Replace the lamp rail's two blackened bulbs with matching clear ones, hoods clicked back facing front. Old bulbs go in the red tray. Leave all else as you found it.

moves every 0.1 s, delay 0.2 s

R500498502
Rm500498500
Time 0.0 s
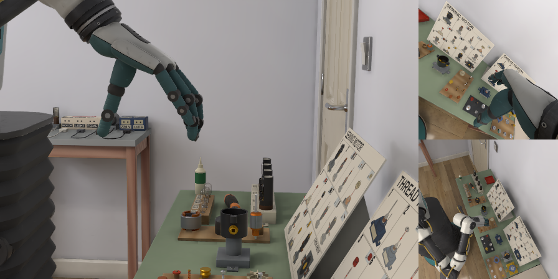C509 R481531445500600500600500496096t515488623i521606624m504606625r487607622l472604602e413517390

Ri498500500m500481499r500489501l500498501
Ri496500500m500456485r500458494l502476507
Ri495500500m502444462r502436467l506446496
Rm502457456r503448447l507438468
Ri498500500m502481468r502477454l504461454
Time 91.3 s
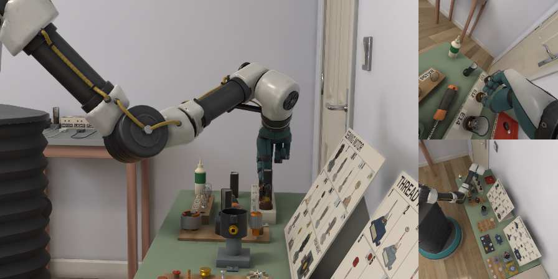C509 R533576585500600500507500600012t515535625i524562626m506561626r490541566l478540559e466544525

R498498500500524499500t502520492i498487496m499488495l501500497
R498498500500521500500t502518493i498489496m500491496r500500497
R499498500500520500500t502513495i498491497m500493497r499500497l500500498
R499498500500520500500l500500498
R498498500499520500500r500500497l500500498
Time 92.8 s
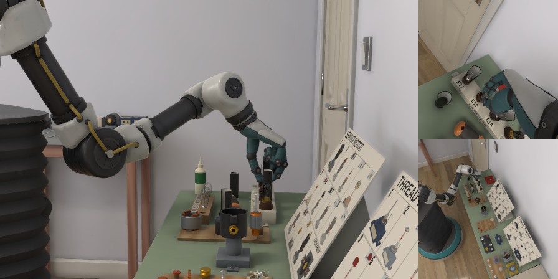C509 R532577586500600501597500525008t515536624i524560625m506558625r490542557l478542551e445554538

R499497500500507500500
R499498500500507500500
R499498500500507500500
R499498500500507500500
R499497500500512500500
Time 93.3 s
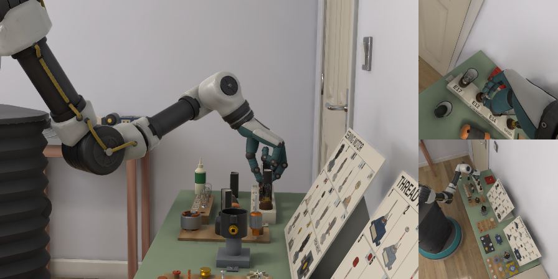C509 R532577586500600500600500508008t514536624i524559625m506558625r490542556l478542551e444553542

R499498500500517500500
R499498500499520500500
R499497500499520500500
R499497500500520500500
R499498500500520500500t505515495
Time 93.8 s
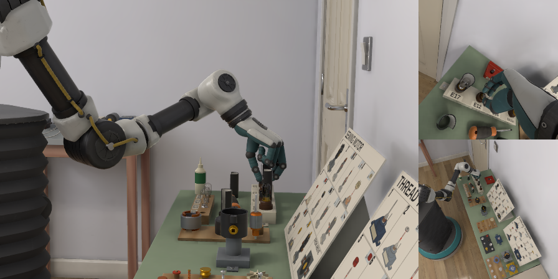C509 R532577586500600500598500480008t513536623i524559625m506558625r490542556l478542551e444551547

R499497500500521500500
R499497500500520500500t506517494i498492497m500492497
R499498500500514500500t507520493i498491496m500491496
R499497499499510500500t508522492i498490496m500489495
R498498500500498500500t510522492m499489495
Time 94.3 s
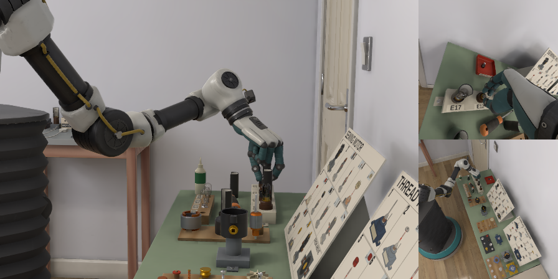C509 R532577586500600500584500446008t511536623i524558625m506559625r490542556l478542551e446546554

hold
hold
hold
hold
R499498500500507500500t511521492i497490496
R499498500500514500500
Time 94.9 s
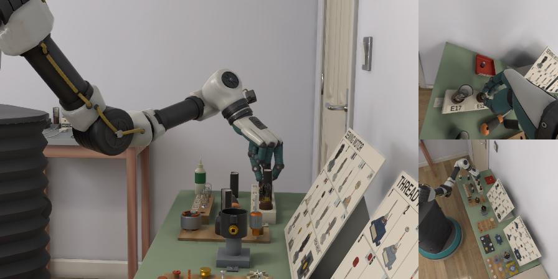C509 R532577586500600500584500446007t511536623i524557625m506559625r490542556l478542551e447546554

R499498500500516500500
R499498499500515500500t513521491m500488494
R499497499500510500500
hold
hold
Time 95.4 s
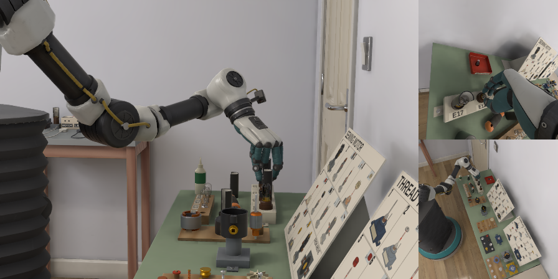C509 R532577587500600501571501430007t510537623i524557625m506559625r490542556l478542551e449542558

R498497500500501500500t512517494i498492497m499491496
Rt504506499i499497499m499497499
Rt500499500i500501500m500501500
R499496500t500497500i500503500m500503500
R498487500500499500500t501495500i500505500m501504500
R498476499500498500500
R499468500500497500500m500502500r500500501
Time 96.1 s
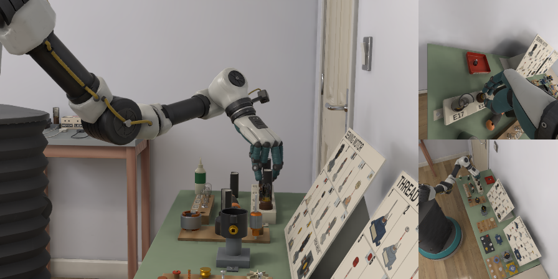C509 R532576586500600500569501427011t509535623i524559625m507562626r490542556l478542551e450541558

R499467498500496500500t503498501i500502501r500498503l500500503
R498474491500494500500t504498501m499500500r500498506l501498505
R498484481500493500500i500502500r500499504l501497504
R497493467500490500500t503499500r500500503l501498504
R496497455500487500500r500500502l500500503
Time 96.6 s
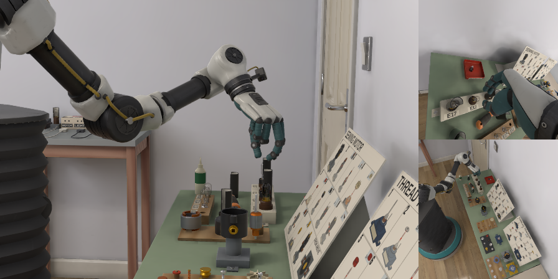C509 R532562585500600501574501432019t512530624i524563626m507565625r490541559l478541554e451540558

R495499448500486500500
R495499449500486500500r500500502l500500502
R496501458r500500502
R497503471499499500500r500500502
R498509486499511500500r500500502
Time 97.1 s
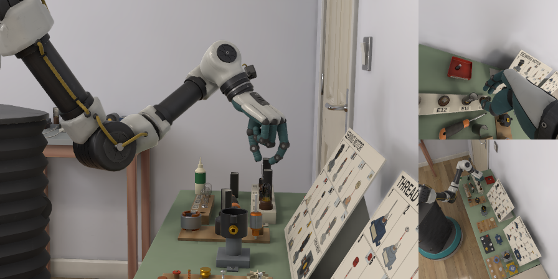C509 R530561561499600501587501451021t515529624i524565625m506565625r490540563l478540558e450553536

R498514497500521500500
R499516501500524500500
R499516501499522500500l500500501
R499516500499514499500
R499514500500505499500
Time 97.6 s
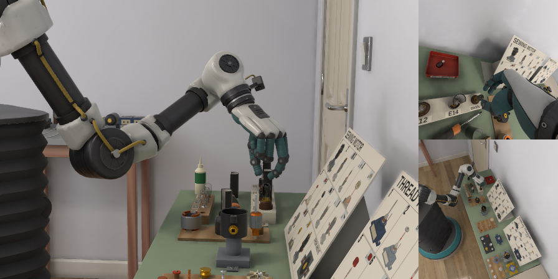C509 R530568554499600501574501432021t515529624i524565625m506565625r490540566l478539559e450554532

R498509500
hold
R499498500500500500500
R499498500
hold
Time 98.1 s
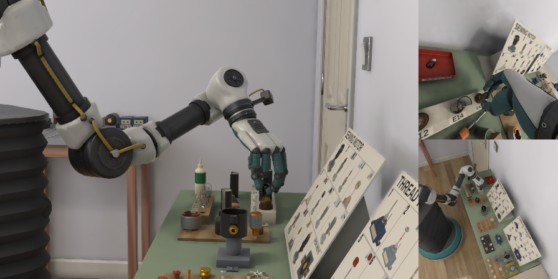C509 R530574554500600500565500424021t515529624i524565625m506565625r490540566l478539560e449554534

hold
Rt500504500i499496500m500495500
hold
R499498500500499500500i500496500m500495500
Rt500503500i500496500m500494499
R499498500500499500500t500504500i500496500m500497500
R499498500500497500500t500499500i500496500m500500499
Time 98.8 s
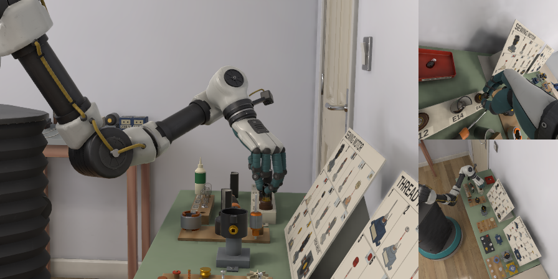C509 R530574554500600500565500424014t515532624i524561625m506560626r490540566l478539560e449554533

R499498500500488500500t501504499i500499500m500497499
R498498500500478500500t501513496i499495498m499492497r500500498l501500498
R498498500500473499500t502518494i498493497m499491496r500500497
R499498500500472499500t501516495i498492497l501500497
R499497500501471500500t499516495i498491497m500492497r500500497l501500497
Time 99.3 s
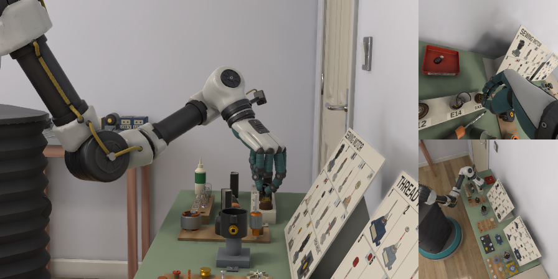C509 R530574553499600500578501437010t516533624i524559626m506558625r490540566l478539560e447556530

R499497500501470500500r500500497
R499497500500470499500t497518493i498489496m500492496l500500498
R499497500500471499500t497516494i499490496m500493496r500500497l500500498
R499497500500471500500t496515495i499491497l500500498
R499497499501471500500t497516494i499490497m500492496r500501497l500501498
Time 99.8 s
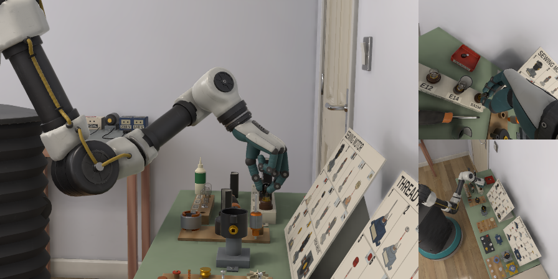C509 R530574553500600500599500487008t518535624i523559625m506557625r490540561l479539555e445559515

R499497499501471500500t499519493m500490496l500501498
R498498499500473500500t501521492i498490496m499488495r500501498l500501498
R499498500500483500500t502522491i497489496m499487494
R499498500r499501499l500501499
Rt501519493i498491497m500489495r499501499l500501499
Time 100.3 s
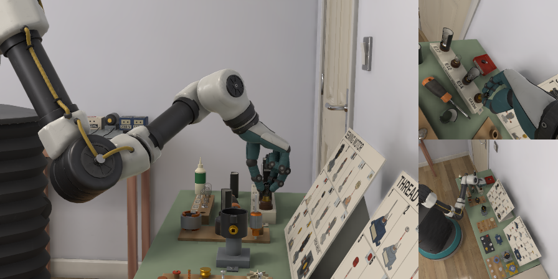C509 R530574553500600500592500540008t514535624i525558625m507558626r490541558l479541552e450554495

Rt501515495i498492497m500491496
Rt501514495i498493497m500492496r500501499
R499492499t501512497i498494498m499493497
R499485500t500510497i499495498
R502485502499499499500t500509497m499494497
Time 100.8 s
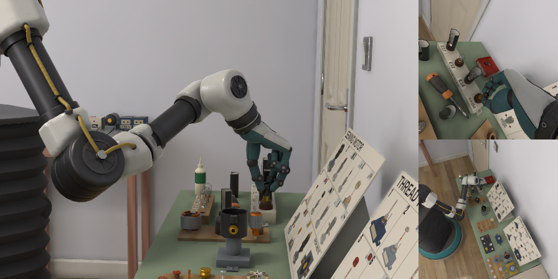C509 R530574553500600500590500544009t514534624i524558625m507558626r490542556l478542551e451553493

R506490505498498499500i499495498
R510494508497496499500i499496499
R514497510495495497500t501509498m500495498
R523498516492491494500t501508498i499497499
R533498523489488493500i499496498
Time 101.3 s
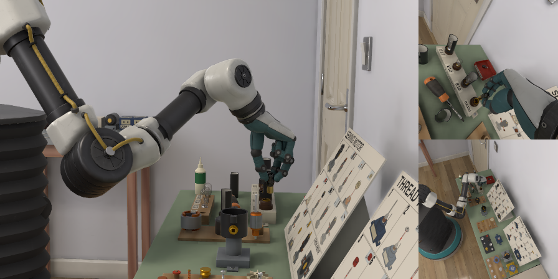C509 R533569555501600498588500547009t514534624i524558625m506557625r490543556l478542551e454552497

R540498527488486491500
R541499528488485489500t500510497
R536503524489486490500t500511497i499495499
R527507518492489492500m500494498
R517512511496493494500
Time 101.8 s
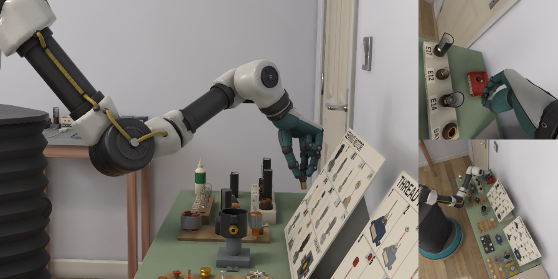C509 R552569566517597481575500566009t514534624i524558625m506557625r490543556l478542551e461548522

R508515505498497496500m500494497
R502510501
R499503501t500507498i499496499m500495498
Rm500496498
R499499500i499496498
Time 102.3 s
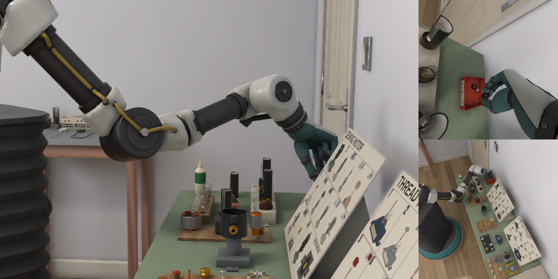C509 R561575571527593475567500574009t514534624i524558625m506558626r490543556l478542551e463545530

hold
hold
hold
hold
hold
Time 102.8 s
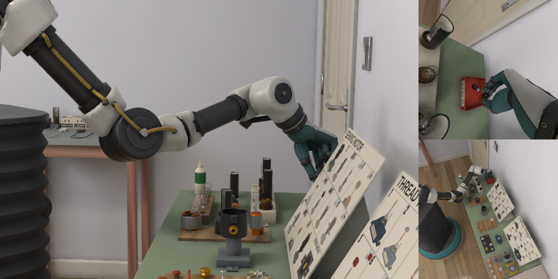C509 R561576571527593475568500574009t514533624i524558625m506558625r490543556l478542551e463545530

hold
R498497500
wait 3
R499507500
R499515500t501508498
R499515500
